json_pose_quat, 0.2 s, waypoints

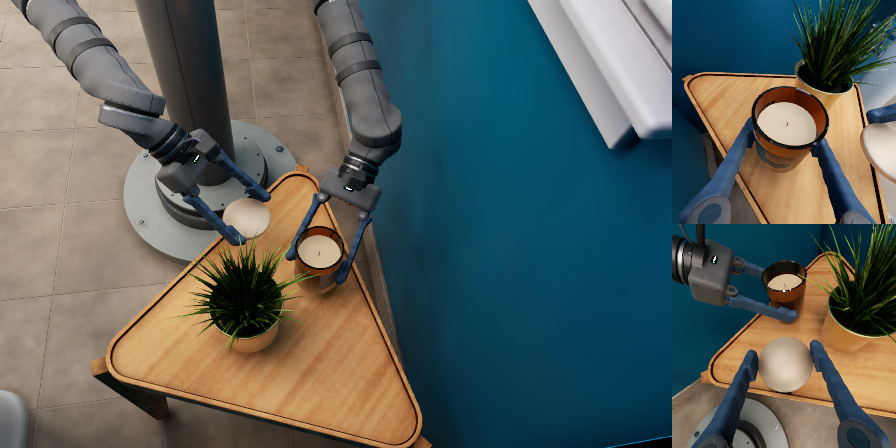R 469 14 588, 46 51 -72, 75 -67 1, 80. L 578 105 558, 58 -60 -55, -72 -69 0, 79. Camera 906 -58 1317, -44 25 -86, 35 93 9
{"right": {"position": [0.469, 0.014, 0.588], "rotation": [0.150, -0.846, -0.380, -0.341], "gripper": 0.080}, "left": {"position": [0.578, 0.105, 0.558], "rotation": [0.184, 0.811, -0.345, 0.435], "gripper": 0.079}}

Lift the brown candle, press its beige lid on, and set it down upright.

{"right": {"position": [0.449, 0.011, 0.650], "rotation": [0.190, -0.800, -0.468, -0.324], "gripper": 0.070}, "left": {"position": [0.528, 0.079, 0.572], "rotation": [0.231, 0.769, -0.427, 0.416], "gripper": 0.069}}
